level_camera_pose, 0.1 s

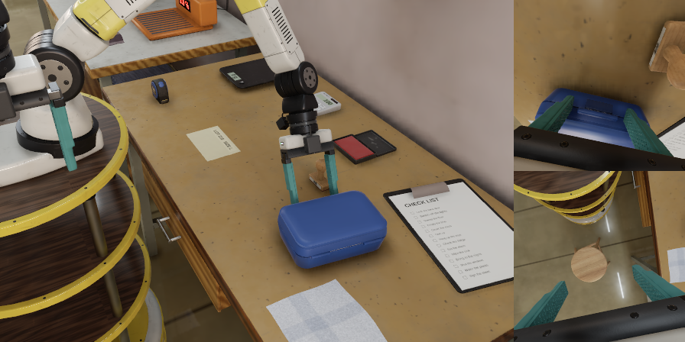R -300 387 506, 0 100 0, 88 0 48, 110. L 136 719 859, 17 85 -50, 94 1 34, 86. Camera 776, 0 60 80, 100 -1 0
R425597377500600500588500548110 L534680465517585450594501534086

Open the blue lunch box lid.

L534681464517585450594501534064
